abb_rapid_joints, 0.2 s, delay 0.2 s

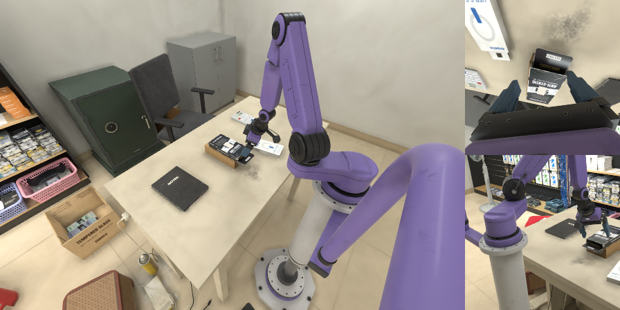R joints -30 65 37 138 -34 -19 -25, 401 -83 122, 39 -5 -92, -37 91 -20, 94. Camera 32 476 682, 46 -57 -68, -78 -63 0
MoveAbsJ [-30.1,64.9,37.2,138.3,-33.9,-19.2,-24.7], vmax, fine, tool0;
g_MoveTo 94.0;

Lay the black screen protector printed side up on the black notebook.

MoveAbsJ [-36.5,76.0,39.2,139.6,-37.9,-25.3,-13.6], vmax, fine, tool0;
